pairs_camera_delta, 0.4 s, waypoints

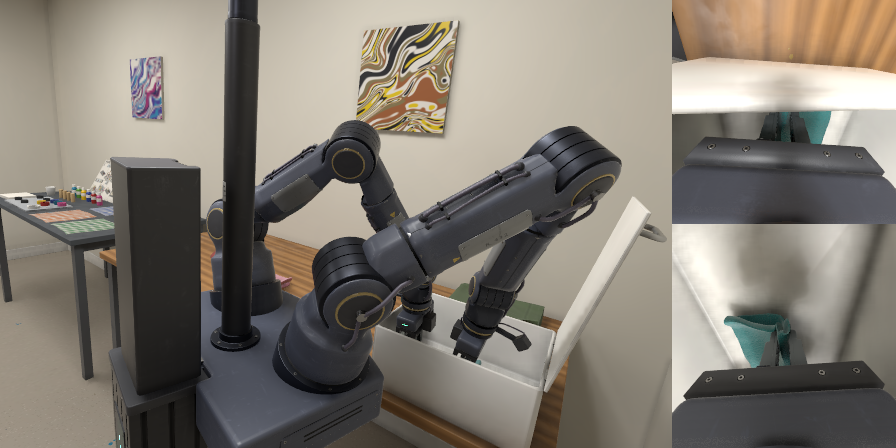R 288 330 833, -10 89 45, -58 31 -75, 13. L 192 307 898, 4 93 36, 59 -32 75, 16. Base. Camera 550, 8 -97 -23

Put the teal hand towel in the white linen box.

R: position x=-7 y=+18 z=-5 rotation rx=-2.7 ry=-0.7 rz=+1.8 grip=-4 | L: position x=-8 y=+18 z=-4 rotation rx=-2.9 ry=-0.7 rz=+1.9 grip=-5 | base forward=+0 left=+0 turn_left=+0.0
